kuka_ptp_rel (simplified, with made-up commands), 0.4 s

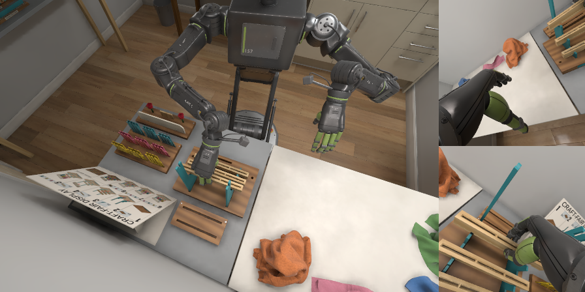R joints 86 23 -87 78 48 -76 71, 641 -97 167, 6 -1 -100, 98 -19 6, 15, tips 15 31 124, 24 61 126, 6 62 125, -10 43 56, -22 42 51. L joints 52 56 -31 130 57 -102 50, 435 251 235, 0 0 -100, -100 0 0, 96, tips 15 12 123, 21 -106 124, 4 -106 125, -13 -107 122, -28 -104 102. Torso joints 416. Base. Camera 870 13 876, -45 -13 -88, -21 98 -3

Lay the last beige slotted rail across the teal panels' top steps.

R: PTP_REL {A1 -0.25, A2 -0.12, A3 -0.10, A4 0.17, A5 -0.95, A6 -0.33, A7 1.53}
R: GRIP(0.7)
